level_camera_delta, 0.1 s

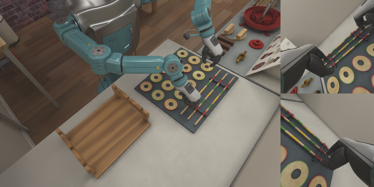R 173 687 396, 0 100 0, 72 0 -69, 4, tips 16 33 123, 16 59 124, 6 44 73. L 286 625 581, 0 100 0, -71 0 70, 9, tips 16 -28 124, 16 -62 125, 6 -43 74. Base. Camera 742, -6 83 56, 100 7 0

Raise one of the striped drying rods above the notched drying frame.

R500500500500500500503t499498501i499504501m500500501 L535537500500498500493t500493498i501507498m500500499 B500500500
